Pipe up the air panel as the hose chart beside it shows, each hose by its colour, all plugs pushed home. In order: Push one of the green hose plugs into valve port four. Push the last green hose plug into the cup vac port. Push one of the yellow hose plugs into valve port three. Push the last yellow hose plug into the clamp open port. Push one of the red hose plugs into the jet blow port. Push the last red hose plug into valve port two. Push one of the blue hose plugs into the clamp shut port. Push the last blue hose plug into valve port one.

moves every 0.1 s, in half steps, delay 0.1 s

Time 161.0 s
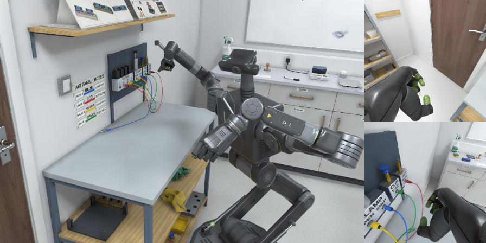C523 R474628746454588515534502594013t517527607i517567608m507543574r490540566l478539560e553630716 L521627477463588531565500576013t517473606i517433607m506456574r490460566l478461559e628610462

R499498496500498498500
hold
hold
R500498498 B503503500
B512511501
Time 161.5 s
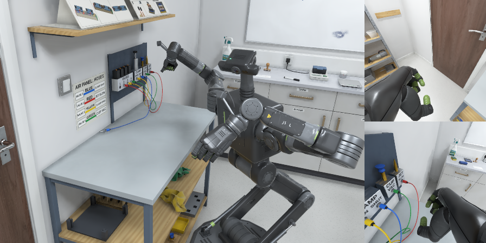C523 R475628745455588515533500594013t517527606i517567608m507543574r490540566l478539560e553629716 L521627477463588531565500576013t517473606i517433607m506456574r490460566l478461559e628610462

B524522501
B534531502
B540537502
B541538502
B536534501
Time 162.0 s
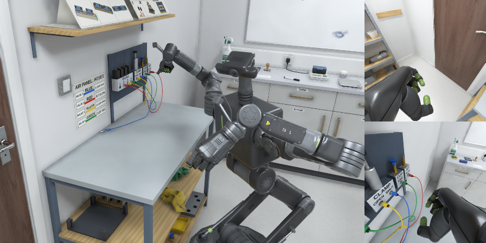C523 R467628725455588515532500595013t517527606i517567608m507544574r490540566l478539560e545629694 L514628456463588531564500577013t517473606i517433607m506456574r490460566l478461559e621610441

B526524501
B513512501
hold
hold
hold
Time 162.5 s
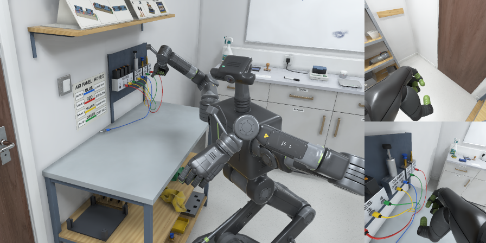C523 R463628713455588515532500595013t517527606i517567608m507544574r490540566l478539560e542629685 L511627445463588531564500577013t517473606i517433607m506456574r490460566l478461559e619610432

hold
hold
hold
hold
hold
